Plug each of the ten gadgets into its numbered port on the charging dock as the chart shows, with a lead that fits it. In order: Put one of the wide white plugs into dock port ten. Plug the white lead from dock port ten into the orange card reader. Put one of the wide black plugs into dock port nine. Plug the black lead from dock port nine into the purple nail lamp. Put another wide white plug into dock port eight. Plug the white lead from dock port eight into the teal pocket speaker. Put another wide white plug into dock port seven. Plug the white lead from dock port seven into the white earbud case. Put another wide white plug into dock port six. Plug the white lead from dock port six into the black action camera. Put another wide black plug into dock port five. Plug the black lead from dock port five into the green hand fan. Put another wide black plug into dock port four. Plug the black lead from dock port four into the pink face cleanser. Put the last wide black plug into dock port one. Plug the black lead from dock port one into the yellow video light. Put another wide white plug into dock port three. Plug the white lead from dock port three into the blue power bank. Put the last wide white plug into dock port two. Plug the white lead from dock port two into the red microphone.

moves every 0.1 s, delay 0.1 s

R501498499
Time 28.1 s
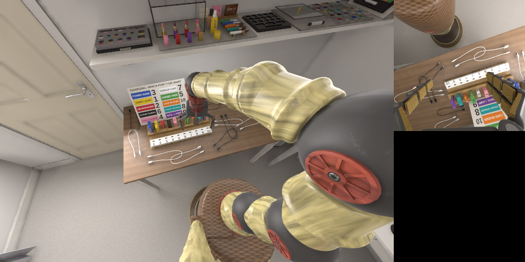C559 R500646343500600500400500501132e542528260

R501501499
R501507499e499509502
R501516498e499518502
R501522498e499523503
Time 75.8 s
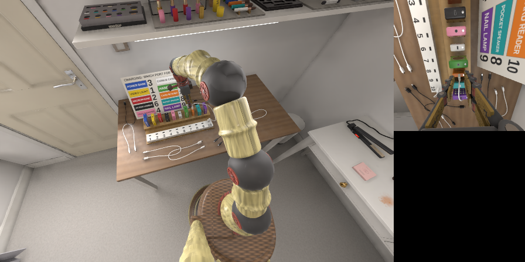C559 R487666404514599504475500597027e518554313

R500493498
R498486498
R497475501
R497468505500500501500
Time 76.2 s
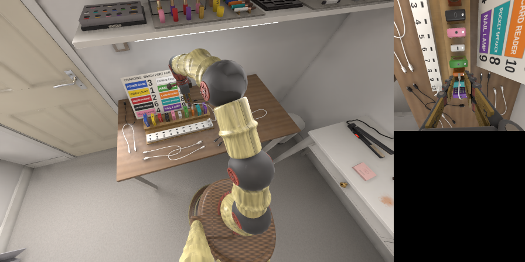C559 R487663404514599504475500597027e518554313

R503471516499499503500
R511483527499499504500
R519500538498499505500
R524514543498499505500
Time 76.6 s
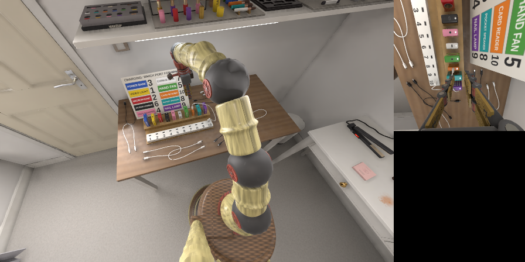C559 R489654413510599503473500596027e520554315

R527523545499499504500
R526525542500499504500
R522527535500498504500
R518527527500498504500
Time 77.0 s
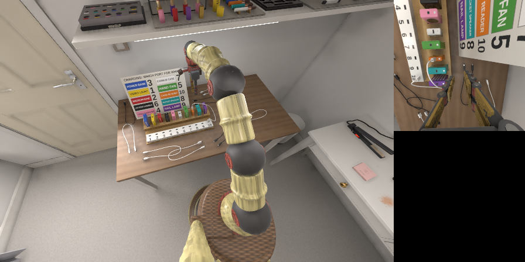C560 R499664430504600500472501596027e524567329

R511526516500499503500
R506522507501500502500
R502514501
R501506499
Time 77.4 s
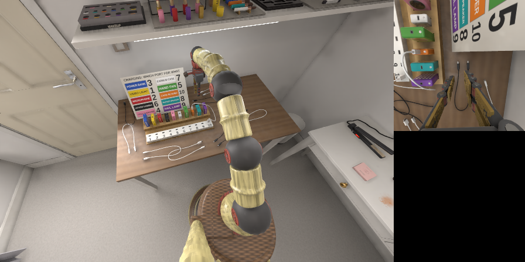C560 R503675437500600499470501596027e526578337

R501501499
hold
hold
hold
R501503498
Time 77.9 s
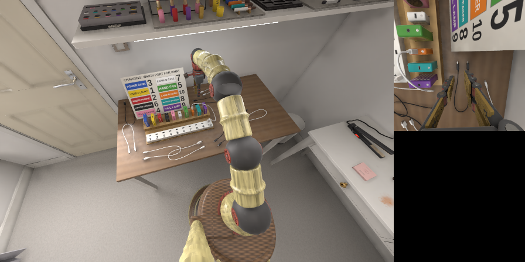C560 R503676437500600500470500596027e526578338

R502509497500499500500
R502519496
R502526496500498500500
R502532496
